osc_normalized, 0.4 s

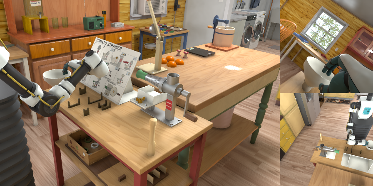R 474 -15 119, -6 64 -77, -7 76 64, 28, tips 15 25 125, 24 68 126, 6 68 125, -10 41 66, -22 39 59. Base. Camera -293 -1032 620, 73 52 -43, 60 -80 4

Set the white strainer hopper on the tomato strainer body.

[-0.008, 0.078, -0.144, 0.000, 0.000, 0.000, 0.42, 0.000, 0.000, 0.000, 0.000, 0.000, 0.000, 0.000, 0.000, 0.000, 0.000, 0.000, 0.000, 0.000, 0.000, 0.000, 0.000, 0.000, 0.000]
